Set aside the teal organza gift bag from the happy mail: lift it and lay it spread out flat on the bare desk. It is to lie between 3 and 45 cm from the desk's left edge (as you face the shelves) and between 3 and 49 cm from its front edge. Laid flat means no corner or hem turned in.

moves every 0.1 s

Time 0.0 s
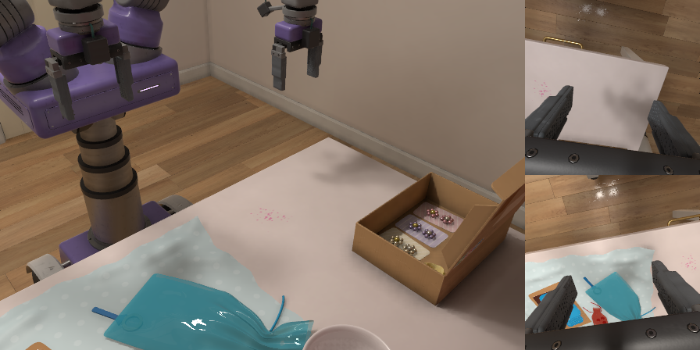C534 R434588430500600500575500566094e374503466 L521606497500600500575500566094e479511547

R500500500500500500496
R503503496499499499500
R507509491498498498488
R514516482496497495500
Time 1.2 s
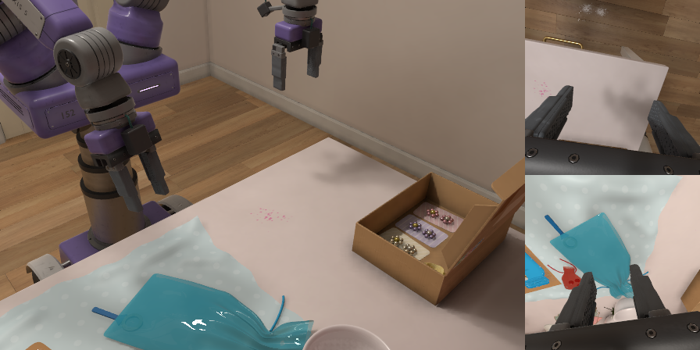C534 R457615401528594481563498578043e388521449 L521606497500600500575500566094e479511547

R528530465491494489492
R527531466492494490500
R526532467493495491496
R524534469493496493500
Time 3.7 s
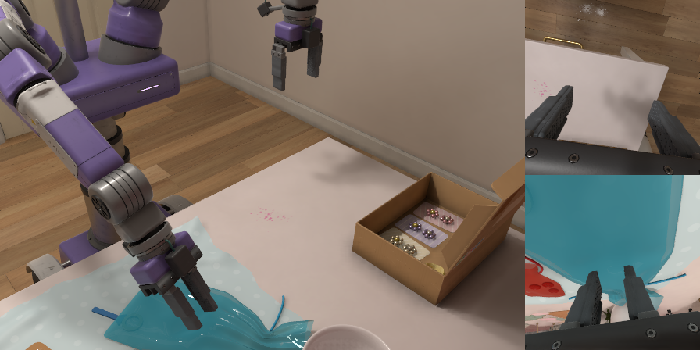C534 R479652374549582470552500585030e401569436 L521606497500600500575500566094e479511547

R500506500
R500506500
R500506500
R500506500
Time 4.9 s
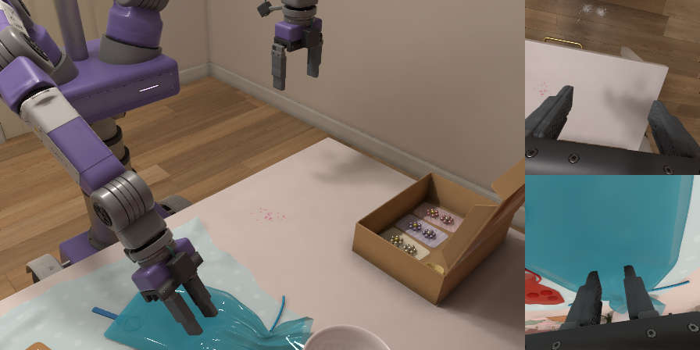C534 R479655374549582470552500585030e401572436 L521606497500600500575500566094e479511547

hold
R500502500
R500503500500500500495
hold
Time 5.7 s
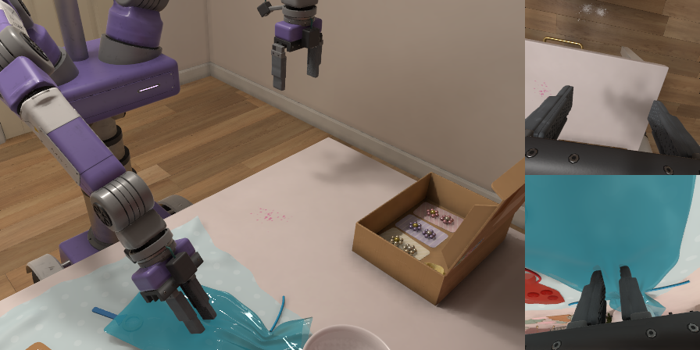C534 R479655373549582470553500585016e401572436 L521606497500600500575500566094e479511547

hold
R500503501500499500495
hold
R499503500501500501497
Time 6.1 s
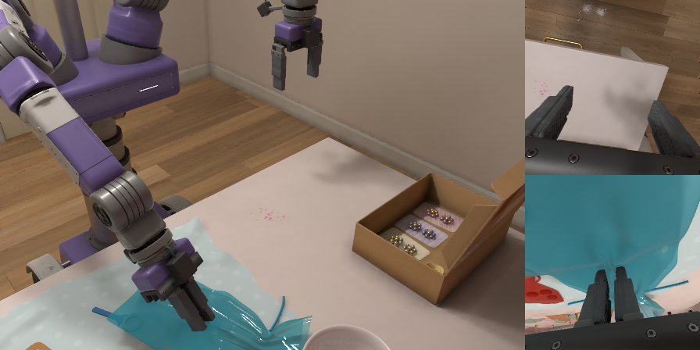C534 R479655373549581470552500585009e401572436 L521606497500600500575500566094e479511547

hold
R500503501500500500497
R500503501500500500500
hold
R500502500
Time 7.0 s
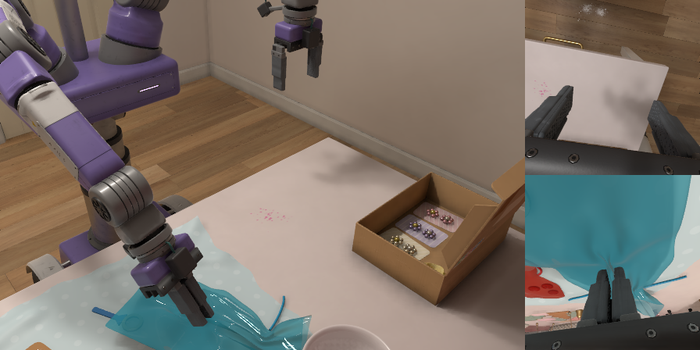C534 R479651373549582470552500585008e400568436 L521606497500600500575500566094e479511547

R496462502
R493457503
R492456503
R493460503
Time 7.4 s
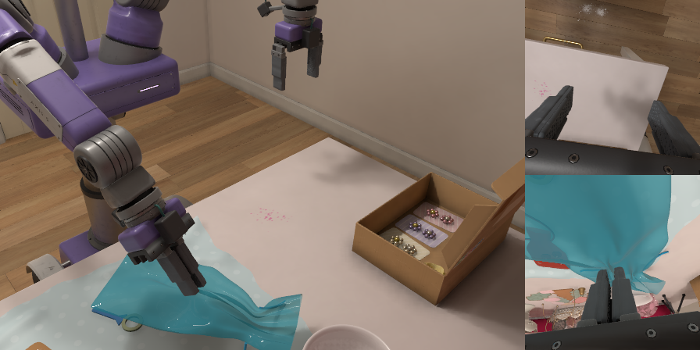C534 R477636374549582470552500585008e396553436 L521606497500600500575500566094e479511547

R495469502
R496479502
R498490501
hold
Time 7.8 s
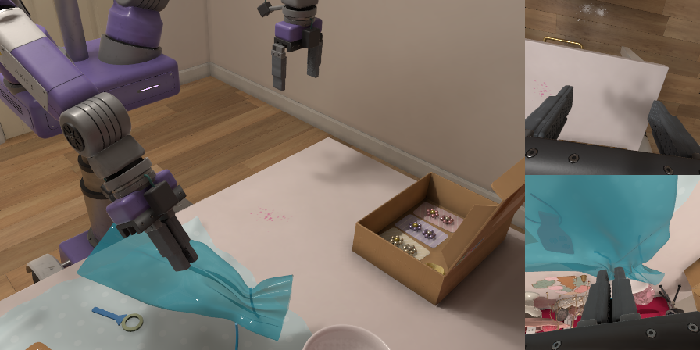C534 R474624375549582470552500585008e393545437 L521606497500600500575500566094e479511547

hold
hold
hold
hold
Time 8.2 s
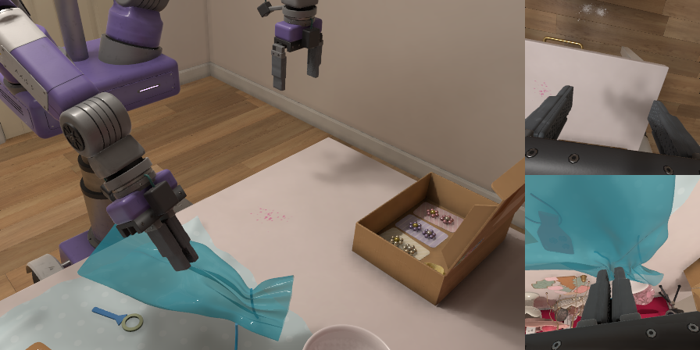C534 R474624375549582470552500585008e393545437 L521606497500600500575500566094e479511547

hold
hold
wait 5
R502498506500497500500
R504496513500493500500
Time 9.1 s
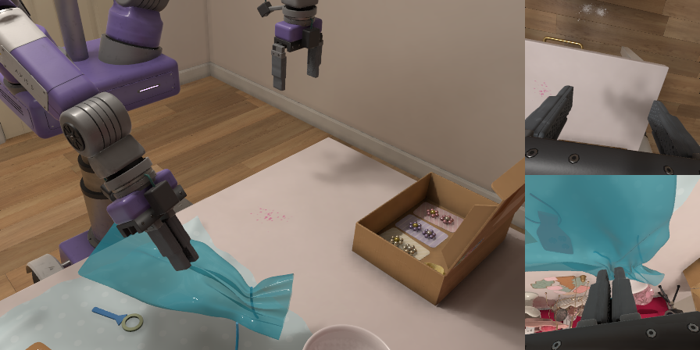C534 R475624376549582471551500586008e393545437 L521606497500600500575500566094e479511547

R505493522500489500500
R507490529500485500500
R509489533500483500500
R509489535500482500500
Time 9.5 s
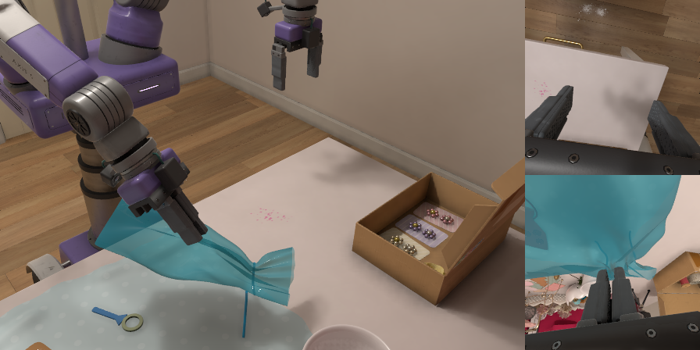C534 R478620388554582481532500595008e389541437 L521606497500600500575500566094e479511547

R508490536500481500500
R509489536500481500500
R508489535501482500500
R509490536501482500500
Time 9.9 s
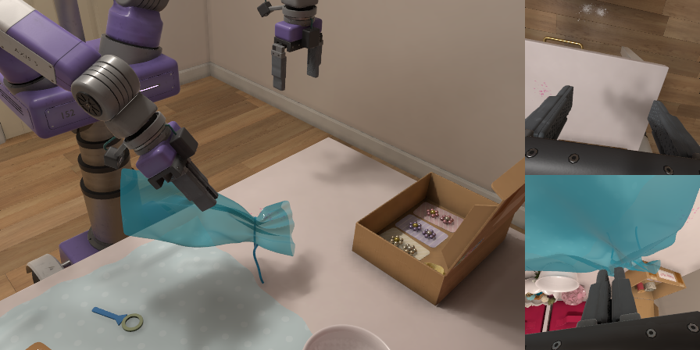C534 R482615403557582497505500600007e386540437 L521606497500600500575500566094e479511547

R510492537500481500500
R513494538500481500500
R517500540501482500500
R522507542501483500500
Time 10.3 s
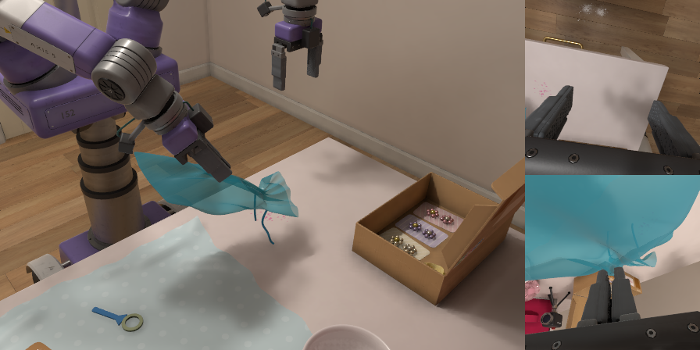C534 R487613419556582513478500598007e388541437 L521606497500600500575500566094e479511547

R526516540500486500500
R529523536500489500500
R530529531500492500500
R531531527500495500500
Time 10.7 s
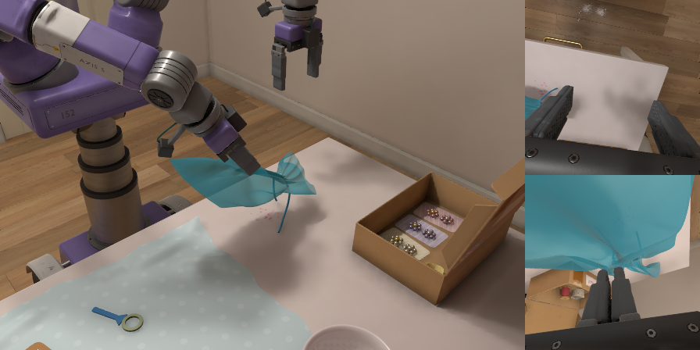C534 R499622435553582522461500592007e400549439 L521606497500600500575500566094e479511547

R531532526500496500500
R530531526500495500500
R530531526500495500497
R529531525500496500500
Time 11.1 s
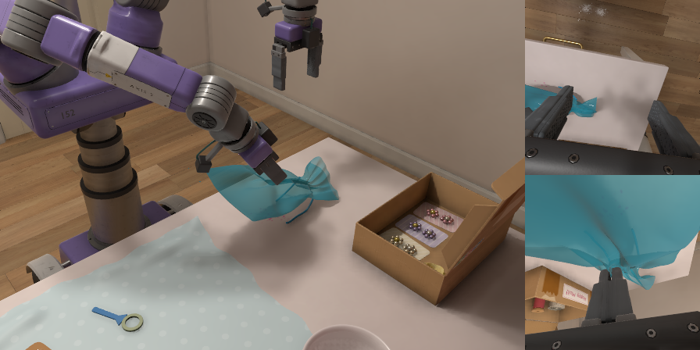C534 R511634445551582526455499589002e414562445 L521606497500600500575500566094e479511547

R526533523500497499500
R521534518499497499504
R515532512
R509527507
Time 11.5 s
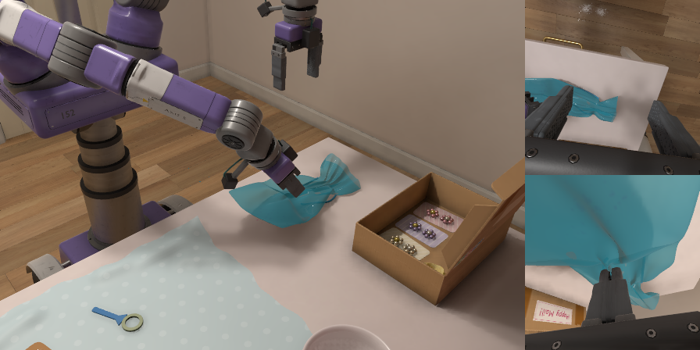C534 R522650454550582528450500587001e424576455 L521606497500600500575500566094e479511547

R504519503
R501511501500500500540
hold
hold
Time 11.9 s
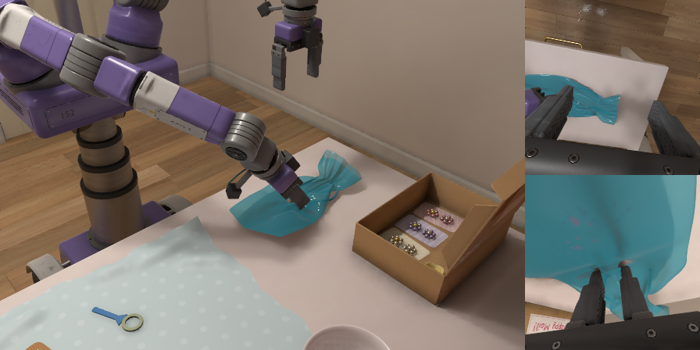C534 R523655455550582528451500587023e426581457 L521606497500600500575500566094e479511547

hold
hold
hold
R501494502
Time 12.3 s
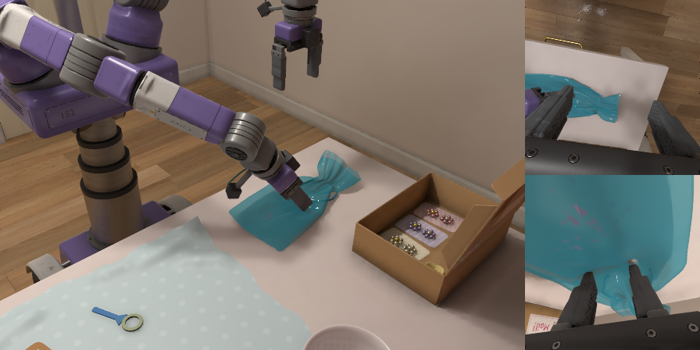C534 R523655455550582528451500587041e426581457 L521606497500600500575500566094e479511547

R504485504500501500500
R509473508500503499500
R514467512501505498500
R520469518502508496500
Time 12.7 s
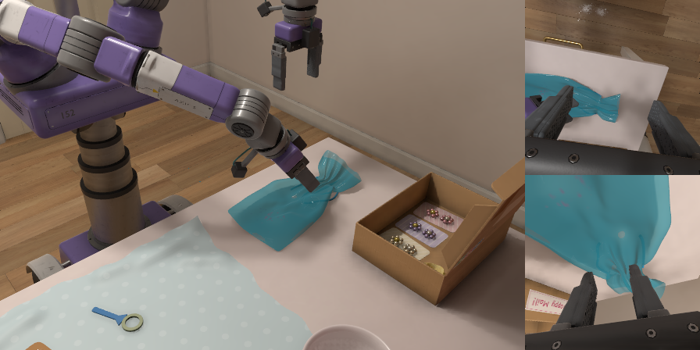C534 R528644459553580526456500590042e426573457 L521606497500600500575500566094e479511547

R525477522502512494500
R526484523502514493500e508486511
R525491521503515493500
R523504519503514493500
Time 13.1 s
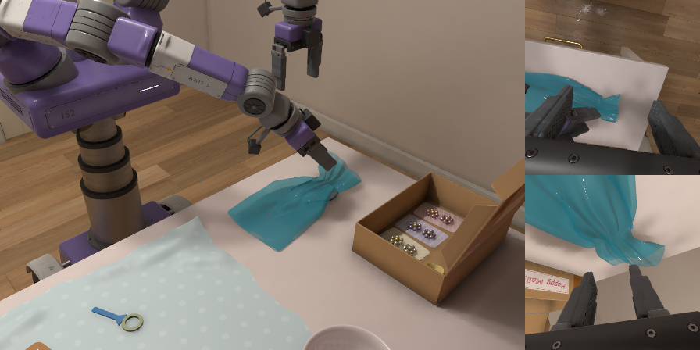C534 R537638467564575518473501596042e430567462 L521606497500600500575500566094e479511547

R520517517502512494500
R512529511501507497500
R505532503
R500528499
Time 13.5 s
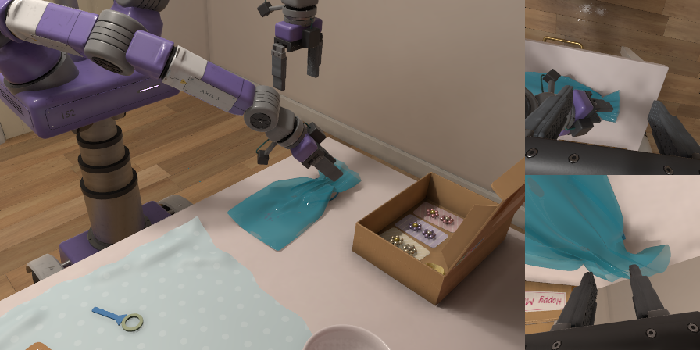C534 R543650472569571512484500599042e434575470 L521606497500600500575500566094e479511547

R500520499
R500511500
hold
hold
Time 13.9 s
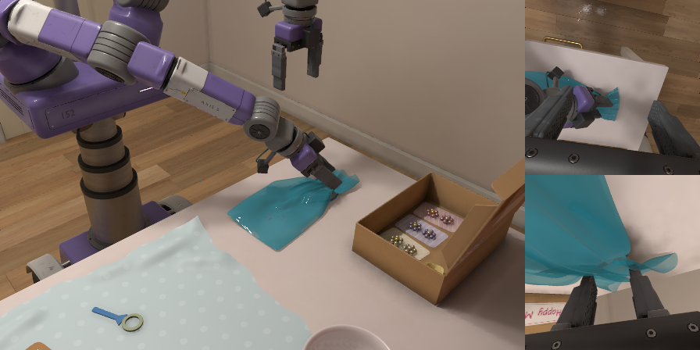C534 R543654472569571512483500599042e435580471 L521606497500600500575500566094e479511547

hold
R500490500
R500479500
R498466500
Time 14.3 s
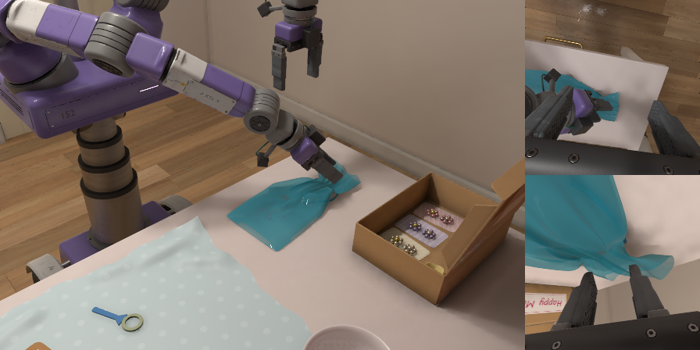C534 R543648472569571512484500599042e434576470 L521606497500600500575500566094e479511547

R494458499
R485454496
R475458495
R467464493
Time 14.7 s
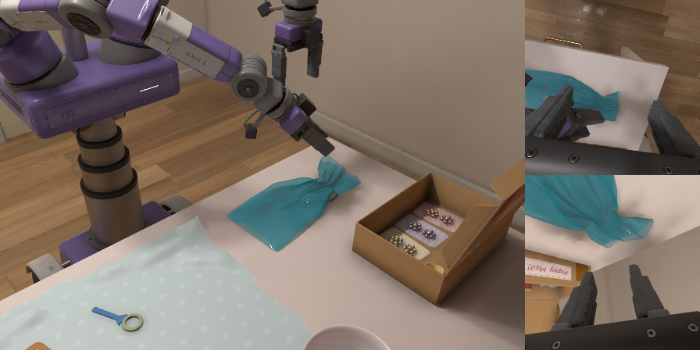C534 R537631471570571511484500599042e429555464 L521606497500600500575500566094e479511547

R463472492
R469480493
R479487496
R490495498
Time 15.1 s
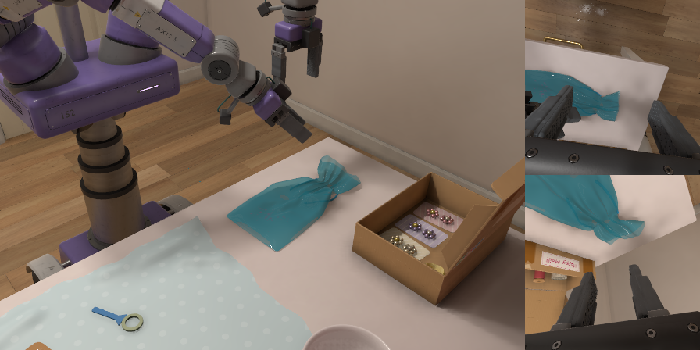C534 R523621468570571512484500599042e420540460 L521606497500600500575500566094e479511547

R497499499500500500500
hold
hold
hold
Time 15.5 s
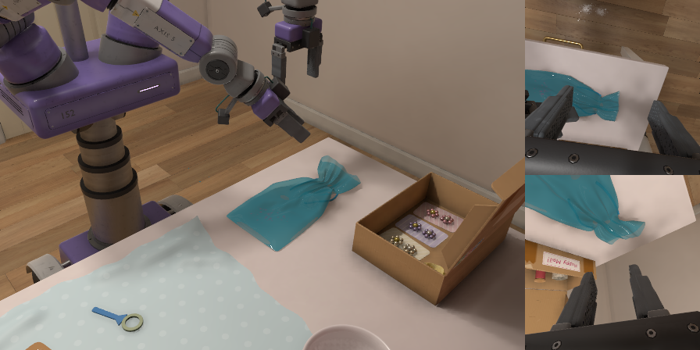C534 R523621468570571511484500599042e419539459 L521606497500600500575500566094e479511547

hold
hold
hold
hold
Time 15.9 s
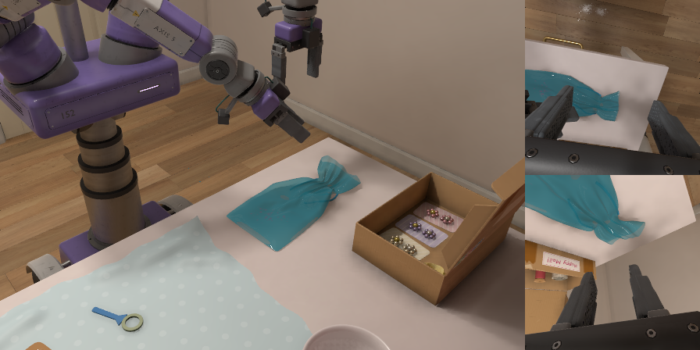C534 R523621468570571511484500599042e419539459 L521606497500600500575500566094e479511547

done
